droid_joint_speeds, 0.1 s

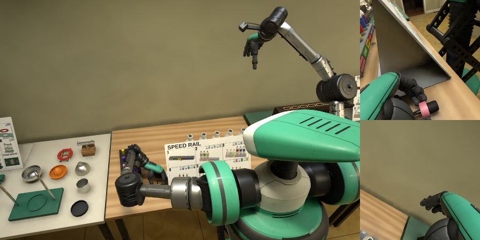R joints 137 17 -78 63 -94 106 -129, 496 -58 606, 0 0 -100, 100 -9 0, 96, tips 15 -12 123, 21 106 124, 4 106 125, -13 107 122, -28 104 102. L joints 55 69 -74 73 122 -91 -85, 336 387 22, -47 0 -88, 0 100 0, 26, tips 15 -25 125, 24 -65 125, 6 -66 125, -10 -40 66, -22 -39 59. Torso joints 281. Base. Camera -334 378 1049, 74 -12 -66, -16 -99 0

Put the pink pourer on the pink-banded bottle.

[0.00, 0.00, 0.00, 0.00, 0.00, 0.00, 0.00, 0.00, 0.000, 0.000, 0.000, 0.000, 0.000, 0.000, 0.000, 0.000, 0.000, 0.000, 0.000, 0.000, 0.000, 0.000, 0.000, 0.00, 0.00, 0.00, 0.00, 0.00, 0.00, 0.00, 0.90, 0.007, -0.080, -0.014, 0.000, 0.000, 0.000, 0.000, 0.041, -0.011, 0.000, 0.000, 0.000, 0.000, 0.000, 0.000, 0.000, 0.000, 0.000, 0.00]
